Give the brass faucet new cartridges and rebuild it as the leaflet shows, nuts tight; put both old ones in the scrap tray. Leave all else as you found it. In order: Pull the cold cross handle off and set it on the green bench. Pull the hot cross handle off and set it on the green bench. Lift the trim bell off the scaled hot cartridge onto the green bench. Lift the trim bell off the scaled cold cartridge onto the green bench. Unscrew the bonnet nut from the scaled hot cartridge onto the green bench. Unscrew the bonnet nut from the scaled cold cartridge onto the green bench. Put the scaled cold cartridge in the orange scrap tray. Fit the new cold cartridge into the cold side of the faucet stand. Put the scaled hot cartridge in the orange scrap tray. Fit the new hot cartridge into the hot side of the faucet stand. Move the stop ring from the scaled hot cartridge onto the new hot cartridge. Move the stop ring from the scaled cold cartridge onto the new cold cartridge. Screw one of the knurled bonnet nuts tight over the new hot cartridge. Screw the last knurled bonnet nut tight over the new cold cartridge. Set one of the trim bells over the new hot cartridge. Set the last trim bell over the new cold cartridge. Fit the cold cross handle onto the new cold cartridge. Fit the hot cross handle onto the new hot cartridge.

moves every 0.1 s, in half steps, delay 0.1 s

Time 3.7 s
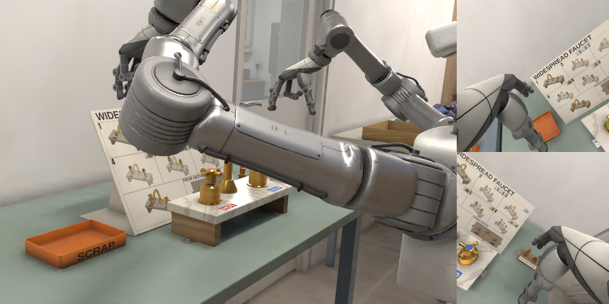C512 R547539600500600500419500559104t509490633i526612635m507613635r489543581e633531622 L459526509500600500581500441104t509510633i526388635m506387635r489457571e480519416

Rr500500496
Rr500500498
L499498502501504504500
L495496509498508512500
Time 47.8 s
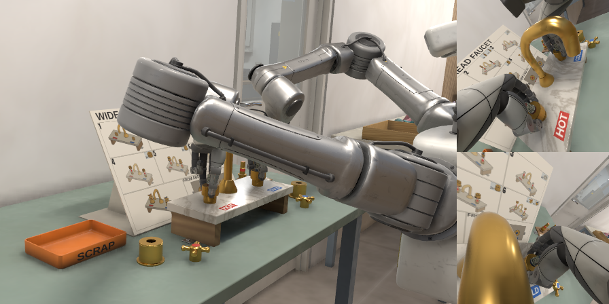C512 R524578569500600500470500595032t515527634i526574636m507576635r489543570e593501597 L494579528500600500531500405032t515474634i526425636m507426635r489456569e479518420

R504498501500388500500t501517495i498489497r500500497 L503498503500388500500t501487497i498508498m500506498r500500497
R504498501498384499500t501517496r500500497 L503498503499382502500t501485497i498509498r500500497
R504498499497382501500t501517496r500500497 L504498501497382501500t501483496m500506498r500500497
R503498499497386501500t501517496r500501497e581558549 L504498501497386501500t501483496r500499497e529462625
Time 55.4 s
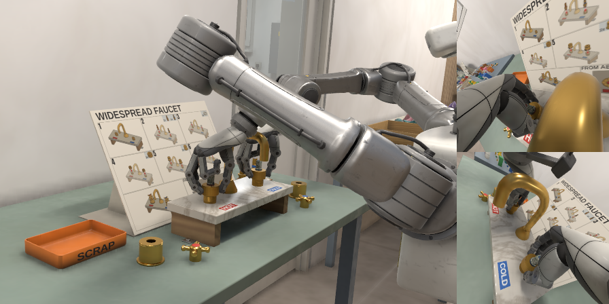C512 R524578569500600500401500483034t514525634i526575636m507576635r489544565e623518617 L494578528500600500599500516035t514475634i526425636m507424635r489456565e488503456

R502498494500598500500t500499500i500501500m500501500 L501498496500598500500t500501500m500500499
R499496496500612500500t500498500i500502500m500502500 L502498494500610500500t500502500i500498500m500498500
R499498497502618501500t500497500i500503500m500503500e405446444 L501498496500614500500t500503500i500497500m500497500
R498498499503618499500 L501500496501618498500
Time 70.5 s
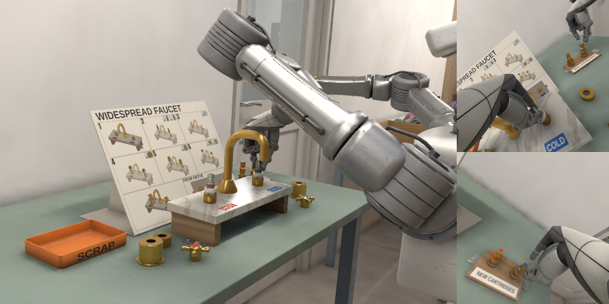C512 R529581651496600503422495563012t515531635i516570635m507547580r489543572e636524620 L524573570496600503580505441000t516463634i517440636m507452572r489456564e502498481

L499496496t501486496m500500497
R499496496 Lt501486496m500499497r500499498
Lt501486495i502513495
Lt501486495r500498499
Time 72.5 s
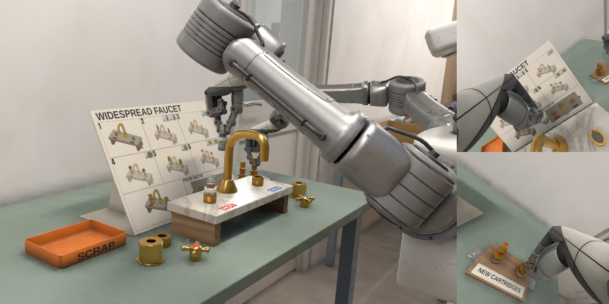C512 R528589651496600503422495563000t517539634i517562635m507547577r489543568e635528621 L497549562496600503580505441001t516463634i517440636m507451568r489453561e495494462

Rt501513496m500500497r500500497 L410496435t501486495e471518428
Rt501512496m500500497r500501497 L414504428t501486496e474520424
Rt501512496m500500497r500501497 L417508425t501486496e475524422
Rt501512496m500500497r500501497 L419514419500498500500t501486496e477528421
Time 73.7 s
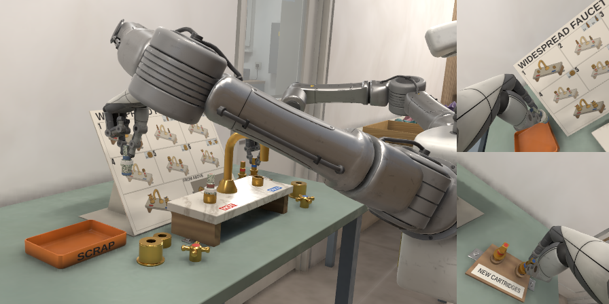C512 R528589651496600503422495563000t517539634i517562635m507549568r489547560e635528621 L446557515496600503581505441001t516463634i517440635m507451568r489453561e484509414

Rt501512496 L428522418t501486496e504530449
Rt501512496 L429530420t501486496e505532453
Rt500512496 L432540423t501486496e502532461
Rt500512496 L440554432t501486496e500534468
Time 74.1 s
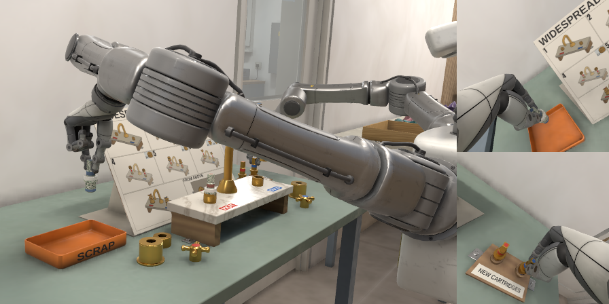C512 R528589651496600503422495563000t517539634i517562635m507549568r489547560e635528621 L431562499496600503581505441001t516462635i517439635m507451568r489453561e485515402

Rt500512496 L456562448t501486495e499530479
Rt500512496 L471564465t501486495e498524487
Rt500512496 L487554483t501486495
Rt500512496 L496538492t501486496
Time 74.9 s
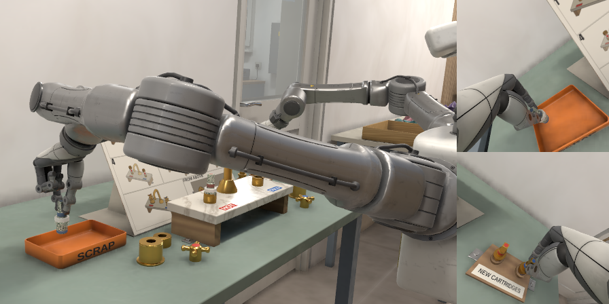C512 R528589651496600503422495563000t517539634i517562635m507549568r489547560e635528621 L422580489496600503581505441001t516462635i517439636m507451568r489453561e485522396

Rt500512496 Lt501486495
Rt500512496 Lt501486495
Rt500512496 Lt501486496
R502498501t500512496 L504498501t501486496
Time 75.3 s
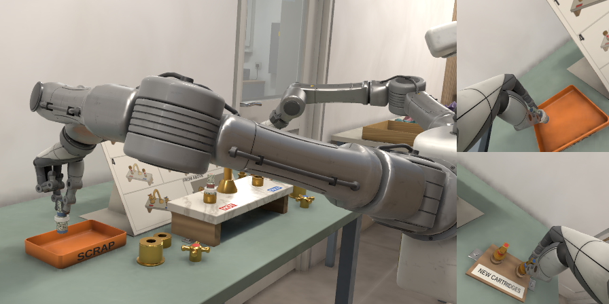C512 R528589651496600503422495563000t517539634i517562635m507549568r489547560e635528621 L422580489496600503581505441001t516462634i517439636m507451568r489453561e485522396

Rt500512496 Lt501486496
Rt500512496 Lt501486496
Rt500512496 Lt501486495
Rt500512496 Lt501486495
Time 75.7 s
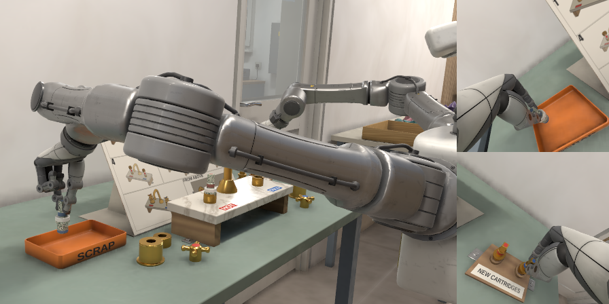C512 R528589651496600503422495563000t517539634i517562635m507549568r489547560e635528621 L422580489496600503581505441001t516462635i517439636m507451568r489453561e485522396

R503496499t500512496 Lt501486495
R503486499t500512496 L501506498t501486496
R503476499t500512496 L503518499t501486496
R503464499t500512496 L503532499t501486496
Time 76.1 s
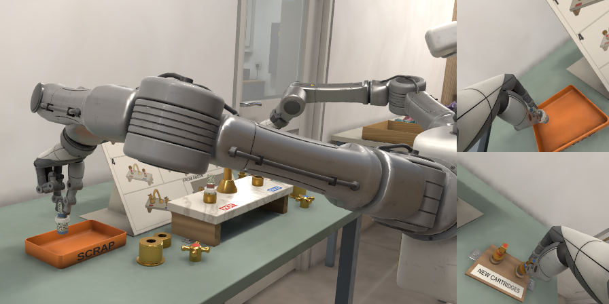C512 R528588651496600503422495563000t517539634i517562635m507549568r489547560e635528621 L422581489496600503581505441001t516462634i517439636m507451568r489453561e485522396

R501456496t500512496 L503542499t501486496i502513496
R502448488t500512496 L503538499t501486495
R500446473t500512496 L503526499t501486495
R500448448t500512496 L503514499t501486495
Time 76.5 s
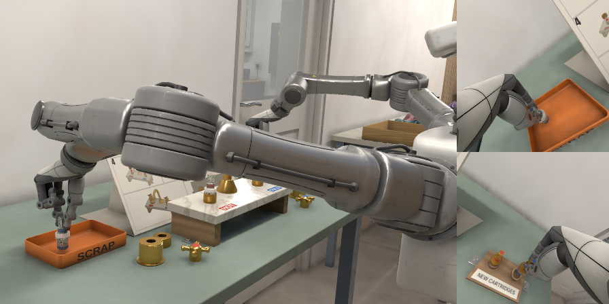C512 R528579650496600503423495563000t517539634i517562635m507549568r489547560e636525620 L422589489496600503581505441000t516462634i517439636m507452568r489453561e484525396

R498456422t500512496e499466489 L503508499t501486495
R498464401t500512496 L503504499t501486496
R497470392t500512496 Lt501486496
R498472388t500512496 Lt501486496
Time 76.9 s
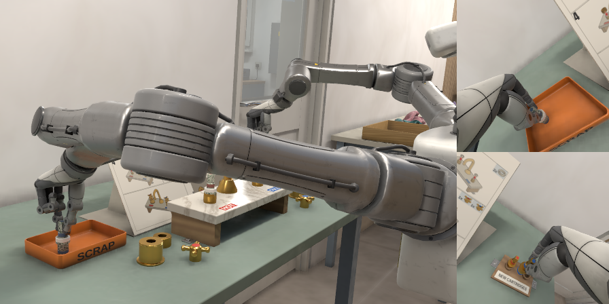C512 R527570631496600504423494563000t517539634i517562635m507549568r489547560e636517618 L422590489496600503581505441000t516462634i517439636m507452568r489453561e484526396

R496472389t500512496 Lt501486495
R496472387500500500500t500512496 Lt501486495
R496472387t500512496 Lt500486495
R496472387t500512496e457466482 Lt500486496
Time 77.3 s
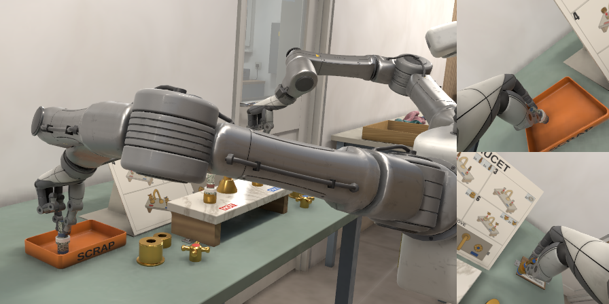C512 R526565611495600504423494563000t517539634i517562635m507549568r489547560e633513616 L422590489496600503581505441000t517462634i517439636m507452568r489453561e484526396

R496472387t500512496e452464478 Lt500486496
R496472387t499512496e445464474 Lt500486496
R497474392499502497500t499512496 Lt500486495
R497478398t499512496 Lt500486495
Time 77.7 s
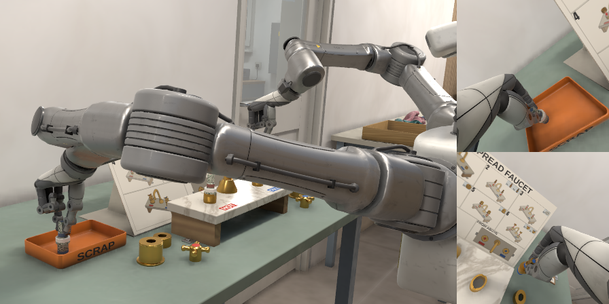C512 R525560588495600504423494563000t517539634i517562635m507549568r489547560e625505612 L422590489496600503581505441000t516462634i517439636m507452568r489453561e484526396

R497486411t499512496 Lt500486495
R499504432t499512496 Lt500486496
R501518452t499512496 Lt500486496
R502526475t499512496 Lt500486496
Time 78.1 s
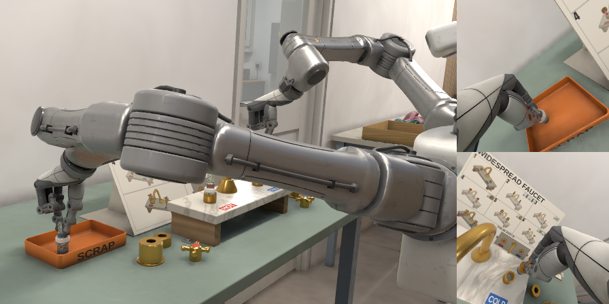C512 R524559571496600504423495564000t517539634i517562635m507549568r489547560e615500607 L422590489496600503581505441000t516462634i517439636m507452568r489453561e484526396

R503524490t499512496 Lt500486495
R503516499t499512496 Lt500486495
Rt499512496 Lt500486495
Rt499512496 Lt500486496
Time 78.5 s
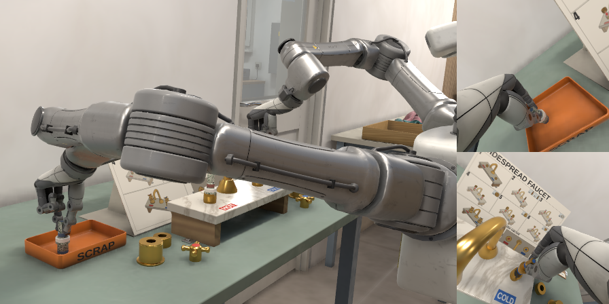C512 R524563569497600504423495564000t517539634i517562635m507549568r489547560e612501607 L422590489496600503581505441000t516462634i517439636m507452568r489453561e484526396

Rt499512496 Lt500486496
Rt499512496 Lt500486496
Rt499512496 Lt500486495
R504498501t499512496 Lt500486495
R503498503t499512496 Lt500486495
Rt499512496 Lt500486496
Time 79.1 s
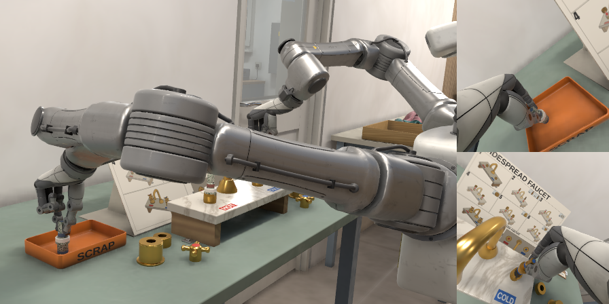C512 R524563569497600504423495564000t517539634i517562635m507549568r489547560e612501607 L422590489496600503581505441000t516462634i517439636m507452568r489453561e484526396

Rt499512496 Lt500486496
Rt499512496 Lt500486496
Rt499512496 Lt500486495
R503502499t499512496 Lt500493498i501507498
R504506499t499512496 Lt500501500i500501500
R507510498499498502500t499512496 L502498501i500499500
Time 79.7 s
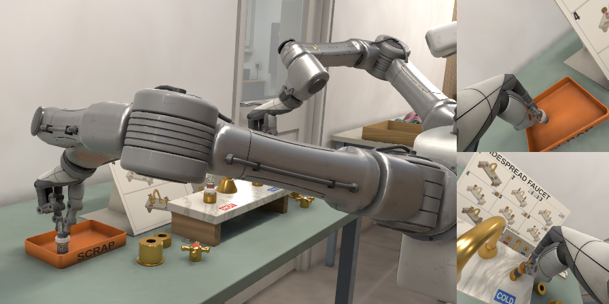C512 R524564569497600504423495564000t517539634i517562635m507549568r489547560e612501607 L422590489496600503581505441001t516462634i517439636m507452568r489453561e484526396

R504514499t499512496 L502496501
R504514499t499512496 L502490501t500501500i500499500
R502512501t499512496 L503480499i500499500
R502510501t499512496 L504464499t499505499i499495499m500500501
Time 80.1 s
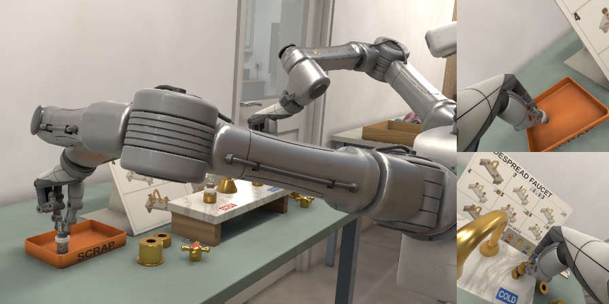C512 R524567569496600503423495563000t517539634i517562635m507549568r489547560e612503608 L422590489496600503581505441004t516464635i517437636m507452568r489453561e484526396

R504508499t499512496 L504446501t499507499i499492499m500500502r500502505
R504504499t499512496 L511438506t499505500m500501507r500501506
Rt499512496 L524440512t500501500i500497500m500501505r500501506
Rt499512496 L547448524m500501507r500501505
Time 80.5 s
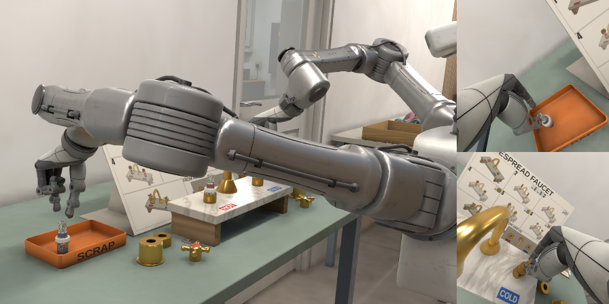C512 R524568569496600503423495563000t517539634i517562635m507549568r489547560e612503608 L423580490496600503581505441014t515470634i516429635m507452572r489455566e485523396

Rt499512496 L570458537m499500506r500502504e505472512
Rt499512496 L586466547m499500505r500501503e503470518
Rt499512496 L595468552
Rt499512496 L597472552
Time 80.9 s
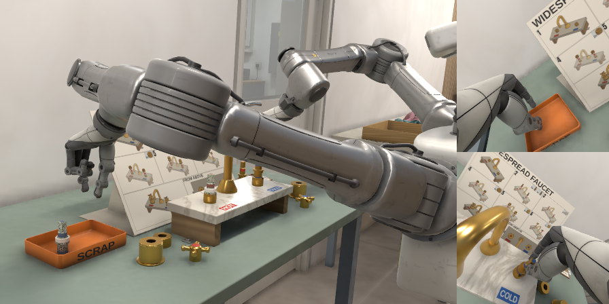C512 R524568569496600503423495563000t517539634i517562635m507549568r489547560e612504608 L437572497495600503581506442012t515469634i517430636m506453579r489457571e486518397

Rt498512496 L599474553m500500501
Rt498512496 L600474553
Rt498512496 L599474553
Rt498512496 L599474553e495468555
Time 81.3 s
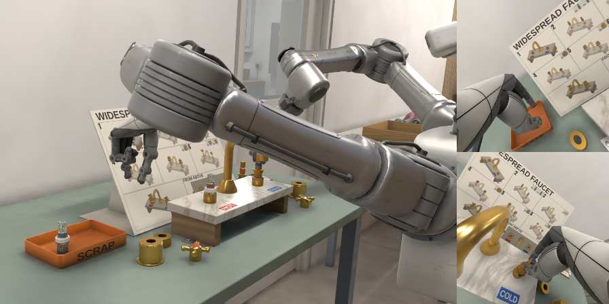C512 R524568569496600503423495563000t517539634i517562635m507549568r489547560e611503608 L457567508495600503581506442012t515469634i517430636m506453580r489456571e486513403

Rt498512496 L600474555e497464560
Rt498512496 L599474553e500464565
Rt498512496 L599474553
Rt498512496 L592478548
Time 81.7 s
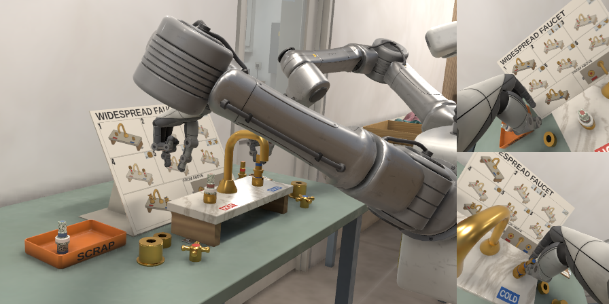C512 R524568569496600503423495563000t517539634i517562635m507549568r489547560e611503608 L479561520495600503581506442012t515469634i517430636m506453580r489456571e486504418

Rt498512496 L581488543
Rt498512496 L563504533
Rt498512496 L545522523
Rt498512496 L525540512t500498500i500504500
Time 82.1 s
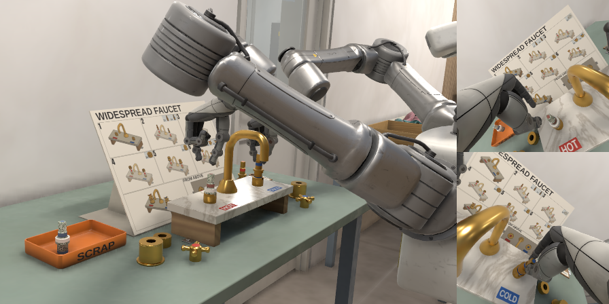C512 R524568569496600503423495563000t517539634i517562635m507549568r489547560e611503608 L492561527495600503581505442012t515469634i517430636m506453580r489456571e486501427

Rt498512496 L511554504t501496500i500505500
Rt498512496 L503552499i500505500
Rt498512496 L501540498t500497500i500506500
Rt498512496 L503522499t500497501i500505500e496506505
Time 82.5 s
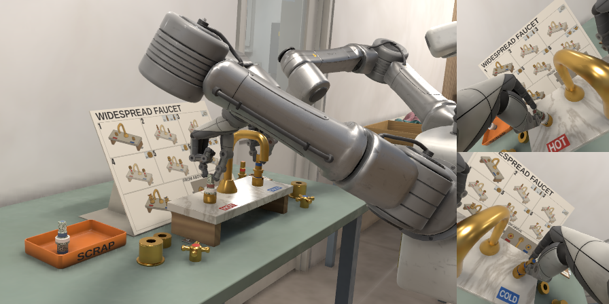C512 R524569569496600503423495563000t517539634i517562635m507549568r489547560e612503608 L494572528496600503581505441005t516465634i517436636m506453580r489456571e484504432

Rt498512496 Li501506500
Rt498512496 Lt500500499i500502500
Rt498512496 L501498498t500495498i501506498m500500499
Rt498512496 Lt500493498i501508497m500500497r500500497
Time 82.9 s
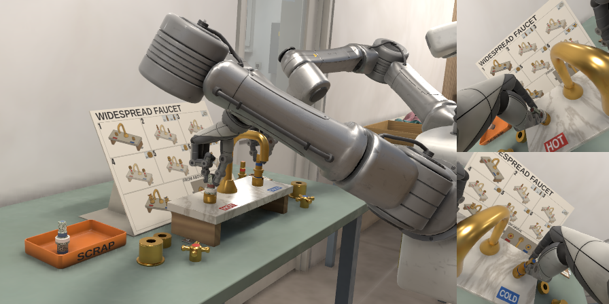C512 R524568569496600503423495563000t517539634i517562635m507549568r489547560e612504608 L494573528496600503581505441003t516465634i517439636m506453580r489456571e484504432

Rt498512496 L501496498t501492498i502508497m500500496
Rt498512496 Lt501491498i502509497r500500497
Rt498512496 Lt501489497m500500497r500500497
Rt498512496 Lt501488497i501510497m500500497r500500497
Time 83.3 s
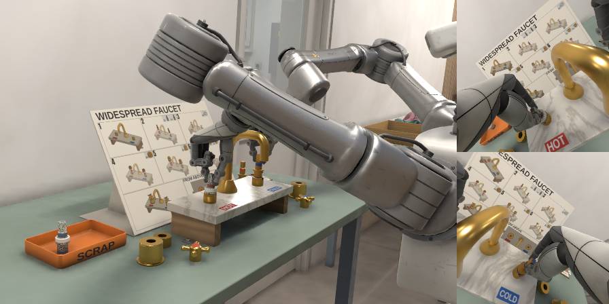C512 R524568569496600503423495563000t517539634i517562635m507549568r489547560e612504608 L494573528496600503581505441001t516464634i518440636m507453576r489456568e484504432

Rt498512496 Lt501488497i501512496m500500497r500500497
Rt498512496 Lt501487496i502514495m500500497r500499497
Rt498512496i502488496
Rt498512496 Lt501487496m500500497r500499497
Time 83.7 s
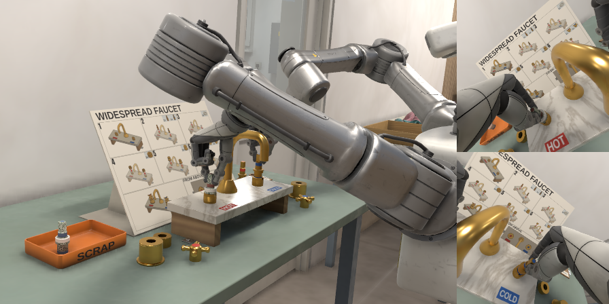C512 R524568569496600503423495563000t517539634i517562635m507549568r489547560e612504608 L494572528496600503581505441000t516463634i518440636m507453572r489456563e484504432

Rt498512496
Rt498512496 Lt502487496m500500497r500499498
Rt498512496
Rt498512496 Lt502487496m500499498r500498499
Rt498512496
Rt498512496 L503496499
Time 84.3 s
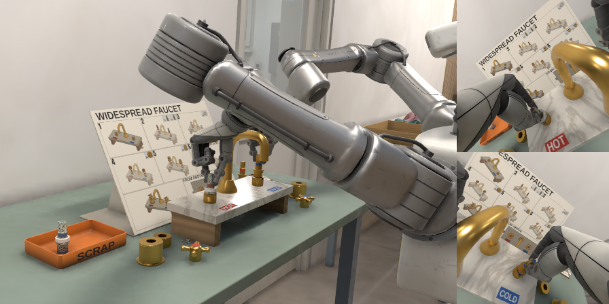C512 R524568569496600503423495563000t517539634i517562635m507549568r489547560e612504608 L494572528496600503581505441001t516463634i518440636m507452568r489453560e484504432

R501504496t498512496 L503486499
R501510496t498512496 L503476499
R503514499500504500500t498512496 L503464499
R502512501500508500500t497512496e487500496 L501456498
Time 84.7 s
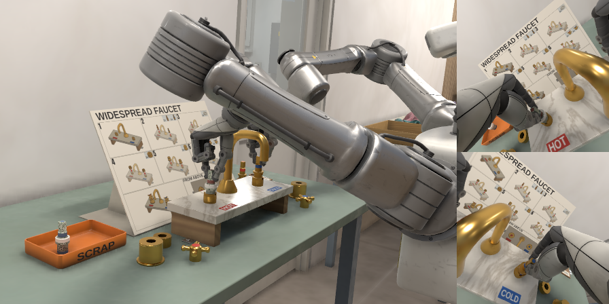C512 R524571569496600503423495564000t517539634i517562635m507549568r489547560e611504608 L494568528496600503581505441001t516463634i518440636m507452568r489453560e485502431

R503508499500514500500t497512496e480494489 L499448497
R501504496502514501500t497512496 L491448495
R503502499502488501500t497512496 L475460488
R502502501500464500500t497512496 L454478479
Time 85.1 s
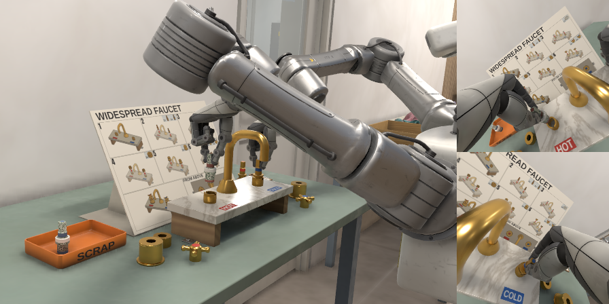C512 R524572569496600504426494567000t517539634i517562635m507549568r489547560e609503607 L491559527496600503581505441001t516463634i518440636m507452568r489453560e487500428

R504502501500478500500t497512496 L433496472
R503500499500506500500t497512496 L417512465
R499500496500514500500t497512496 L403520456
R499502497t497512496 L400524453e494532446
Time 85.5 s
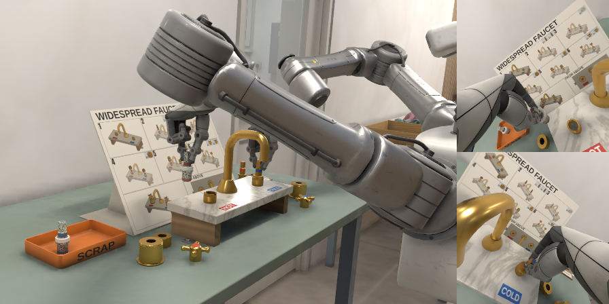C512 R525573569496600503422495562000t517539634i517562635m507549568r489547560e611505608 L478560522496600503581505441001t516463634i518440636m507452568r489453560e486504420

Rt497512496 L401524455e496530453
Rt497512496 L402524458e496532459
Rt497512496 L400526457e496532465
Rt497512496 L400526457
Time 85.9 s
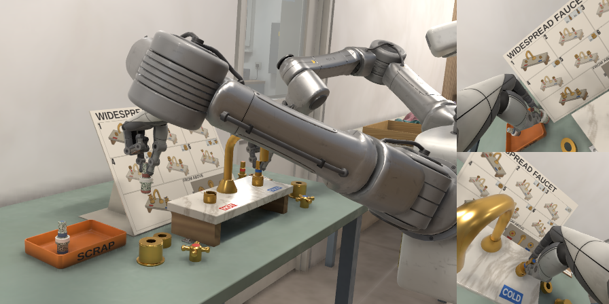C512 R524573569496600504423495563000t517539634i517562635m507549568r489547560e610505608 L454566512496600503581505441001t516463634i518440636m507452568r489453560e485512408

R503500499t497512496 L402526458
Rt497512496 L409528462
Rt497512496 L432536470
Rt497512496 L454542479
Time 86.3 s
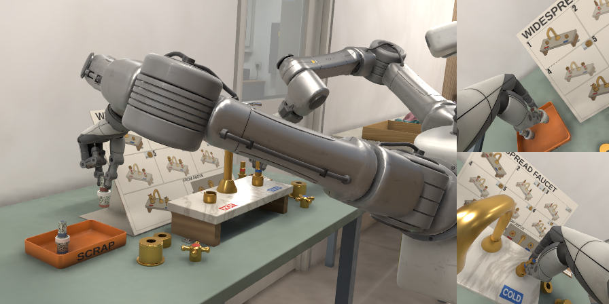C512 R524573569496600504423495563000t517539634i517562635m507549568r489547560e610505608 L436572505497600503581504441001t516463634i518440636m507452568r489453560e484517405

Rt497512496 L478538491
Rt497512496 L494528498
Rt497512496 L502514501
Rt497512496
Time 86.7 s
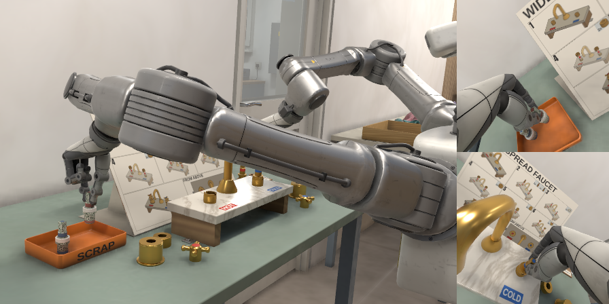C512 R524573569496600504423495563000t517539634i517562635m507549568r489547560e610505608 L432580503496600503581505441001t516463634i518440636m507452568r489453560e483521404

Rt497512496
Rt497512496
Rt497512496
Rt497512496
Rt497512496 L504496501
Rt497512496
Rt497512496
Rt497512496
Rt497512496
Rt497512496
Rt498506498i501494498 L502504501
Rt500501500i500499500 L502514501
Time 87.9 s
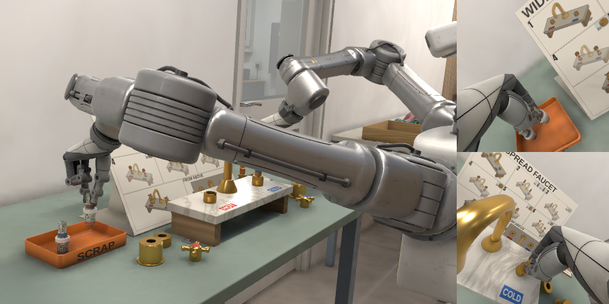C512 R524573569496600504423495563000t517539634i517562635m507549568r489547560e610505608 L432580503496600503581505441001t516463634i518440636m507452568r489453560e483521404

R502498501t500499500i500501500 L502528501t504487496
R502496501 L503538499
R502490501t500499500i500501500 L503540499
R503482499t500499500 L503530499t504487496
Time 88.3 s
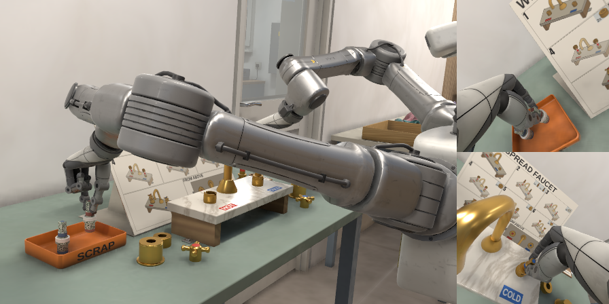C512 R524573569496600504423495563003t516537634i517564635m507549568r489547560e610504608 L432585503496600503581505441001t516463634i518440636m507452568r489453560e482523404

R504468499t499495500i499505500m500500501 L504518499t504487496
R504452499t499494500i499506500m500500502r500498505 L504510499t504487496i501513495
R502446507m500498507 L504506501t504487496
R501452517m500497507r500499506 Lt504487496
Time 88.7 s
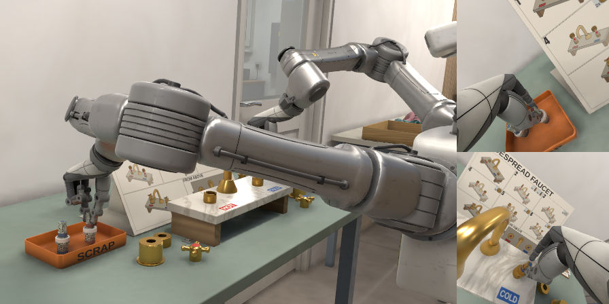C512 R524567569496600504423494563009t516533634i517568635m507549569r489546561e612502607 L432590503496600503581505441001t516463634i517440636m507452568r489453560e481525404

R498468537m500499507r500499506 L502500501t504487496
R496486558m500500505r500499505 Lt504487496
R496502578m500501504r500499504 Lt504487496
R493514594e535526522 Lt504487496
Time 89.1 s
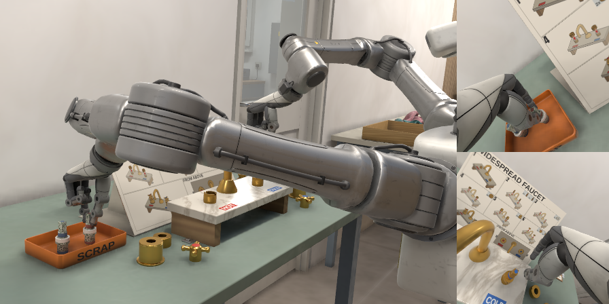C512 R524560576496600504423495563011t515531634i516571636m507546577r489544570e617502609 L432591503496600503581505441001t516463634i517440636m507452568r489453560e481525405

R492522604m499501502 Lt504487496e498498506
R491522606 Lt504487496
R493524607m500500501 Lt504487496
R493524605 Lt504487496
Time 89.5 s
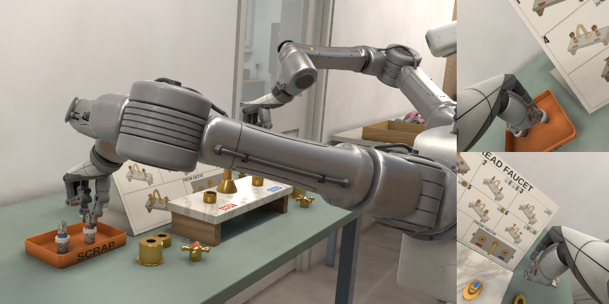C512 R521564599497600503423495563012t515531634i516571636m506547580r489544571e625509614 L432591503496600503581505441001t516463634i517440636m507452568r489453560e481524405

R493524607 Lt504487496
R491524606 Lt504487496
R492526604 Lt504487496
R492528596 Lt504487496
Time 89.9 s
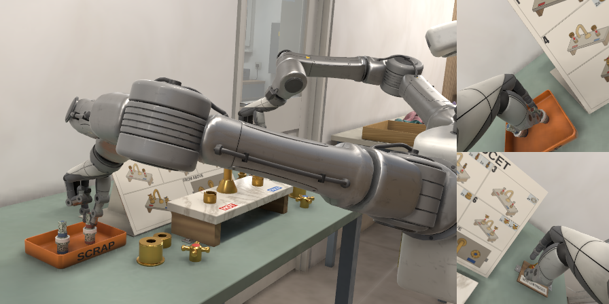C512 R519569621497600503423495563012t515531634i516571636m507547580r489544571e628516617 L432591503496600503581505441001t516463634i517440636m507452568r489453560e481524405

R493534580 Lt504487496
R496542558 Lt504487496
R498542533 Lt504487496
R500532513 Lt504487496
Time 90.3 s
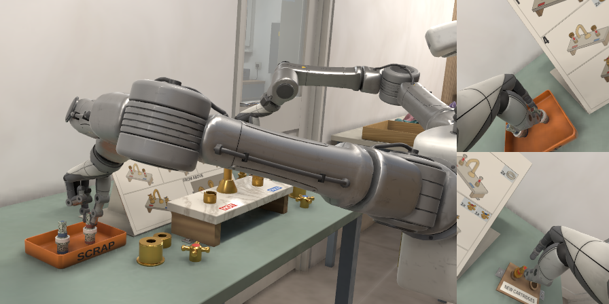C512 R518577636497600503423495563012t515531634i516571636m507547580r489544571e627522619 L432591503496600503581505441001t516463634i517440636m507452568r489453560e481524405

R502520501 Lt504487496
R501508496 Lt504487496
Lt504487496
Lt504487496
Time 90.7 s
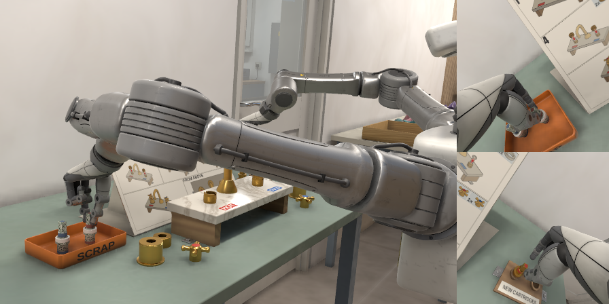C512 R518581637496600504423495563012t515531634i516571636m507547580r489544571e627523619 L432590503496600503581505441001t516463634i517440636m507452568r489453560e481524405

Lt504487496
R500502500 Lt502493498i501506498
R498510499 L503498499t500499500i500501500
R498522499t500504500i500496500 L502496501t500501500i500499500
R501534498t501505500i501494500e489510501 Lt500501500
